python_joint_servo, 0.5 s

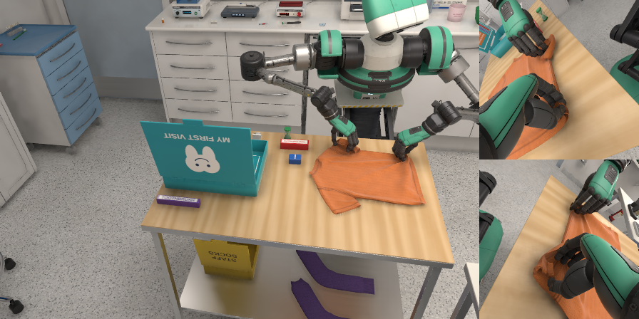R joints 93 83 -87 139 94 -54 -21, 365 -163 826, -1 -6 -100, 31 95 -6, 36, tips 15 21 124, 21 72 125, 4 72 125, -12 73 122, -28 75 109. L joints 53 39 -41 116 84 -86 -40, 418 54 816, 0 0 -100, 14 99 0, 0, tips 17 -48 120, 22 -60 126, 4 -57 125, -12 -52 122, -27 -53 109. Torso joints 157. Base. Camera 1619 -419 1739, -78 -9 -62, -7 100 -6
right.servo_j([1.619, 1.453, -1.511, 2.420, 1.643, -0.944, -0.358])
right.gripper.move(0.036)
right.move_thumb(0.015, 0.021, 0.124)
right.move_index(0.021, 0.072, 0.125)
right.move_middle(0.004, 0.072, 0.125)
right.move_ring(-0.012, 0.073, 0.122)
right.move_little(-0.028, 0.075, 0.109)
left.servo_j([0.922, 0.677, -0.721, 2.030, 1.458, -1.497, -0.689])
left.gripper.move(0.000)
left.move_thumb(0.017, -0.048, 0.120)
left.move_index(0.022, -0.060, 0.126)
left.move_middle(0.004, -0.057, 0.125)
left.move_ring(-0.012, -0.052, 0.122)
left.move_little(-0.027, -0.053, 0.109)
torso.move(0.157)
base.move(0.000, 0.000, 0.000)

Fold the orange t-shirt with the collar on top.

right.servo_j([1.611, 1.455, -1.513, 2.417, 1.641, -0.937, -0.366])
right.gripper.move(0.035)
right.move_ring(-0.012, 0.070, 0.122)
right.move_little(-0.028, 0.072, 0.109)
left.servo_j([0.920, 0.677, -0.723, 2.029, 1.457, -1.496, -0.691])
left.move_thumb(0.020, -0.077, 0.102)
left.move_index(0.020, -0.034, 0.114)
left.move_middle(0.005, -0.045, 0.119)
left.move_ring(-0.012, -0.051, 0.122)
